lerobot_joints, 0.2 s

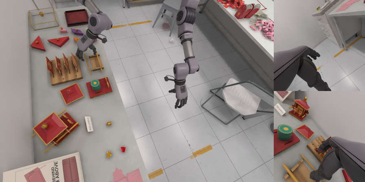R joints -46 39 127 -9 -86 102, 204 -479 922, -6 -1 -100, 26 -96 0, 68, tips 15 5 125, 24 88 126, 5 89 126, -11 40 66, -27 38 60. L joints 31 -16 44 155 41 -162, 609 -15 814, 0 0 -100, -100 0 0, 96, tips 15 12 123, 26 -105 124, 5 -106 125, -16 -106 122, -40 -102 103. Torso joints 568. Base. Camera 790 -428 1570, -37 23 -90, 33 94 10
{"right_j1.pos": -45.5, "right_j2.pos": 38.6, "right_j3.pos": 127.4, "right_j4.pos": -9.5, "right_j5.pos": -86.3, "right_j6.pos": 102.2, "right_grip.pos": 71, "right_thumb_x.pos": 15.1, "right_thumb_y.pos": 5.4, "right_thumb_z.pos": 124.6, "right_index_x.pos": 24.3, "right_index_y.pos": 88.5, "right_index_z.pos": 125.7, "right_middle_x.pos": 5.0, "right_middle_y.pos": 88.5, "right_middle_z.pos": 126.0, "right_ring_x.pos": -11.3, "right_ring_y.pos": 40.3, "right_ring_z.pos": 65.5, "right_little_x.pos": -27.1, "right_little_y.pos": 37.7, "right_little_z.pos": 59.5, "left_j1.pos": 30.6, "left_j2.pos": -16.2, "left_j3.pos": 44.5, "left_j4.pos": 154.7, "left_j5.pos": 40.7, "left_j6.pos": -162.1, "left_grip.pos": 100, "left_thumb_x.pos": 15.0, "left_thumb_y.pos": 12.0, "left_thumb_z.pos": 123.1, "left_index_x.pos": 25.9, "left_index_y.pos": -105.4, "left_index_z.pos": 124.4, "left_middle_x.pos": 5.0, "left_middle_y.pos": -106.2, "left_middle_z.pos": 125.3, "left_ring_x.pos": -16.1, "left_ring_y.pos": -106.3, "left_ring_z.pos": 121.7, "left_little_x.pos": -39.7, "left_little_y.pos": -102.0, "left_little_z.pos": 103.2, "t1.pos": 568.1, "forward.pos": 0.0, "left.pos": 0.0, "turn_left.pos": 0.0}

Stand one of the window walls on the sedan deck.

{"right_j1.pos": -45.1, "right_j2.pos": 37.8, "right_j3.pos": 127.3, "right_j4.pos": -10.1, "right_j5.pos": -86.7, "right_j6.pos": 101.4, "right_grip.pos": 71, "right_thumb_x.pos": 15.2, "right_thumb_y.pos": 5.5, "right_thumb_z.pos": 124.6, "right_index_x.pos": 24.4, "right_index_y.pos": 88.7, "right_index_z.pos": 125.7, "right_middle_x.pos": 5.0, "right_middle_y.pos": 88.7, "right_middle_z.pos": 126.0, "right_ring_x.pos": -11.4, "right_ring_y.pos": 40.4, "right_ring_z.pos": 65.5, "right_little_x.pos": -27.1, "right_little_y.pos": 37.8, "right_little_z.pos": 59.1, "left_j1.pos": 30.6, "left_j2.pos": -16.1, "left_j3.pos": 44.6, "left_j4.pos": 154.9, "left_j5.pos": 40.7, "left_j6.pos": -162.3, "left_grip.pos": 100, "left_thumb_x.pos": 15.0, "left_thumb_y.pos": 11.9, "left_thumb_z.pos": 123.1, "left_index_x.pos": 25.9, "left_index_y.pos": -105.4, "left_index_z.pos": 124.4, "left_middle_x.pos": 5.0, "left_middle_y.pos": -106.2, "left_middle_z.pos": 125.3, "left_ring_x.pos": -16.1, "left_ring_y.pos": -106.3, "left_ring_z.pos": 121.7, "left_little_x.pos": -39.7, "left_little_y.pos": -102.0, "left_little_z.pos": 103.2, "t1.pos": 568.1, "forward.pos": -14.8, "left.pos": 33.1, "turn_left.pos": -6.0}
